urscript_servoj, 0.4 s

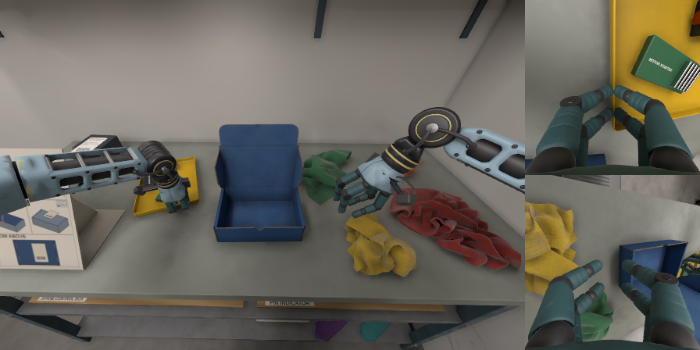R joints 95 66 -85 107 -66 82 131, 451 -202 966, -1 43 -90, -1 90 43, 24, tips 18 -20 131, 19 20 131, -19 20 131, -19 -20 131. L joints 106 46 -120 92 -93 64 64, 563 264 841, 23 7 -97, 93 29 24, 0, tips 18 8 130, 19 -6 130, -19 -5 131, -19 8 131. Torso joints 618. Base. Camera 139 0 1327, 76 0 -65, 0 -100 0
servoj([1.6609, 1.1533, -1.4910, 1.8727, -1.1545, 1.4237, 2.2841]) # right
rq_move(199) # right
set_thumb([0.018, -0.020, 0.131]) # right
set_index([0.019, 0.020, 0.131]) # right
set_middle([-0.019, 0.020, 0.131]) # right
set_ring([-0.019, -0.020, 0.131]) # right
servoj([1.8450, 0.8106, -2.0970, 1.6122, -1.6219, 1.1230, 1.1116]) # left
rq_move(255) # left
set_thumb([0.018, 0.008, 0.130]) # left
set_index([0.019, -0.006, 0.130]) # left
set_middle([-0.019, -0.005, 0.131]) # left
set_ring([-0.019, 0.008, 0.131]) # left
set_torso([0.618])
set_base([0.000, 0.000, 0.0000])

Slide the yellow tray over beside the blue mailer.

servoj([1.6600, 1.1543, -1.4916, 1.8743, -1.1562, 1.4219, 2.2843]) # right
set_index([0.019, 0.021, 0.131]) # right
servoj([1.9145, 0.9132, -2.1263, 1.9442, -1.6524, 1.1912, 1.3210]) # left
set_thumb([0.018, -0.006, 0.123]) # left
set_index([0.019, 0.015, 0.118]) # left
set_middle([-0.019, 0.017, 0.117]) # left
set_ring([-0.019, -0.015, 0.117]) # left
set_base([0.000, 0.000, -0.0001])
